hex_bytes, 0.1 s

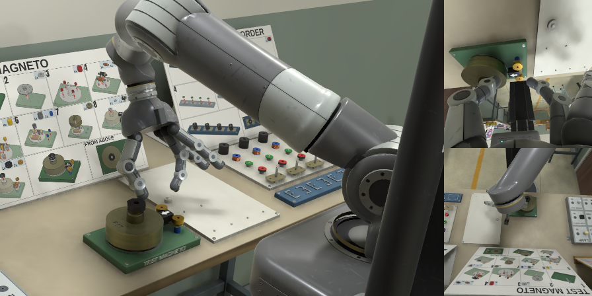R -45 683 1340, 31 90 -32, 81 -8 58, 52, tips 0 -47 176, 30 125 157, 0 28 178, -30 124 157. Camera 778, 5 40 91, 99 -11 0

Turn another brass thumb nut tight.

80580080E800800800BF78008298008008008008007ED800800800800
